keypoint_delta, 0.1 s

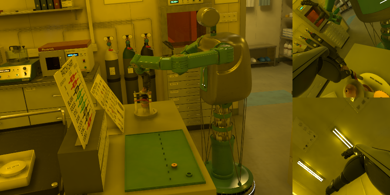R 88 354 2178, -93 -36 -5, 36 -93 2, 96, tips 15 -12 123, 21 106 124, 4 106 125. L -37 534 1833, 0 100 1, -28 1 -96, 12, tips 23 -33 124, 25 -62 126, 4 -57 125. Base. Camera 702, -2 31 95, 100 8 0

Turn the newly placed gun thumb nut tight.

R501500500t500500500i500500500m500500500 L502499502504500510500500486t486473488i497517494m501509495 B500500500
